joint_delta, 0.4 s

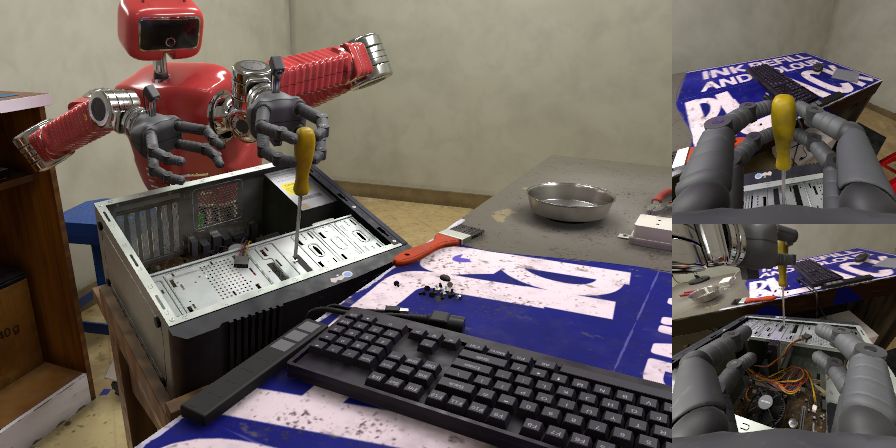R joints 108 -18 -66 67 67 -39 103, 584 411 867, 22 93 -31, 96 -27 -13, 70, tips 18 -43 146, 18 43 147, -18 43 147, -18 -43 147. L joints 12 114 14 105 -142 68 -2, 654 649 921, 63 72 -28, 75 -66 -2, 19, tips 19 17 145, 18 -18 145, -18 -17 146, -18 17 145. Torso joints 100. Camera 1417 1043 1104, -86 -39 -33, -41 91 -2

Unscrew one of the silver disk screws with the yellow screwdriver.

R500500500500500500500501t500499501i500500500m500500500r500500500 L598422460507504422403485t500474487i502537478m502537478r502463478
